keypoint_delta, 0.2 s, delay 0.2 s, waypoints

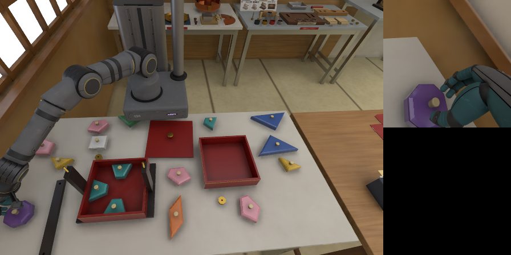R -574 682 198, 0 100 0, -94 0 -34, 33, tips 12 16 104, 20 63 106, 5 62 105. Base. Camera 754, 3 77 64, 100 -4 0

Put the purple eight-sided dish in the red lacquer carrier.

R488502502496501497506500497t500501500i500500500m500501500 B500500499
